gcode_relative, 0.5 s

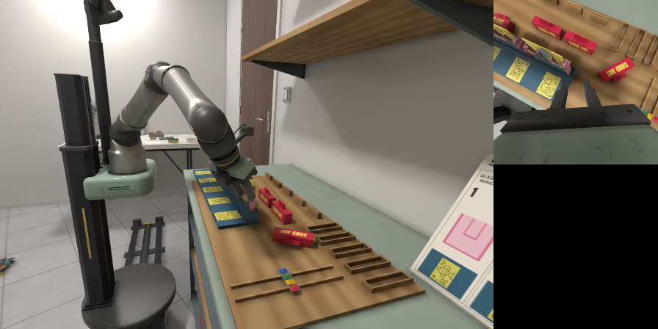R 405 -545 120, 45 28 -84, 54 -84 1, 32. Base. Camera 231 -1134 364, 28 93 -26, 96 -28 3

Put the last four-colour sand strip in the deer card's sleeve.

G91 G1 X9.2 Y-82.4 Z-14.7 A-19.8 B27.3 C21.4 S31.7
